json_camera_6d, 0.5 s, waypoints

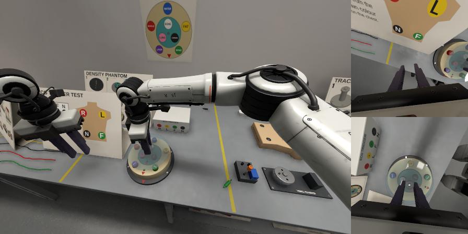R -113 126 482, 0 74 67, 7 67 -74, 29. L -348 126 425, 0 75 66, 95 -21 24, 33. Base. Head 0 41. Camera 513, 0 -75 -66
{"right": {"position": [-0.113, 0.126, 0.482], "rotation": [0.998, -0.047, 0.050, 0.069, 0.667, -0.742], "gripper": 0.029}, "left": {"position": [-0.348, 0.126, 0.425], "rotation": [-0.323, -0.621, 0.714, 0.946, -0.212, 0.244], "gripper": 0.033}, "base": [0.000, 0.000, 0.000], "head": [0.000, 0.720]}

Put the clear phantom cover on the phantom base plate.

{"right": {"position": [-0.113, 0.136, 0.491], "rotation": [0.998, -0.048, 0.050, 0.069, 0.668, -0.741], "gripper": 0.016}, "left": {"position": [-0.348, 0.126, 0.425], "rotation": [-0.323, -0.621, 0.714, 0.946, -0.211, 0.244], "gripper": 0.033}, "base": [0.000, 0.000, 0.000], "head": [-0.002, 0.721]}
